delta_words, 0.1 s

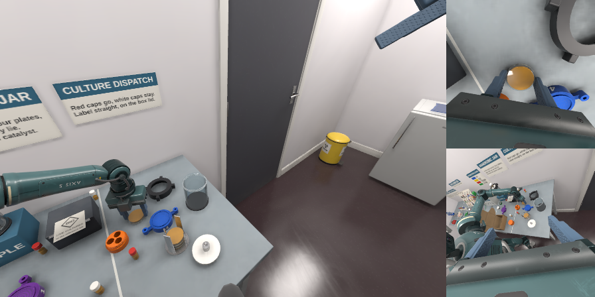R 219 -15 253, -76 62 21, 48 32 82, 110. L -321 544 370, -1 100 0, 98 1 20, 57. Base. Head 2 34. Camera 564, 0 56 83, 100 0 0

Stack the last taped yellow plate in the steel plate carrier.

L up 2 tipaway 0 close 4 B500500500
